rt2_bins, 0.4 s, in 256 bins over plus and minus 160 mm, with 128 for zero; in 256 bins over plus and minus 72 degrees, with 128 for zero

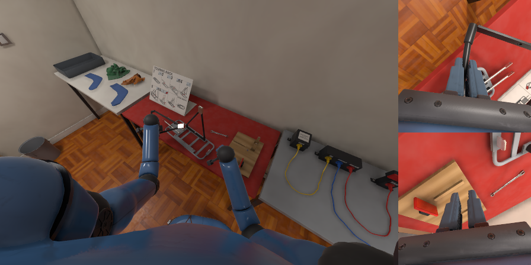R 512 -72 103, 49 -9 -87, 62 73 28, 15. L 609 390 89, 32 22 -92, 89 27 37, 10. Base. Camera 105 13 804, 61 10 -78, 17 -99 0

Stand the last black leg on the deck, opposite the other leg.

0 128 128 128 128 128 128 213 116 37 136 78 111 150 255 128 128 128
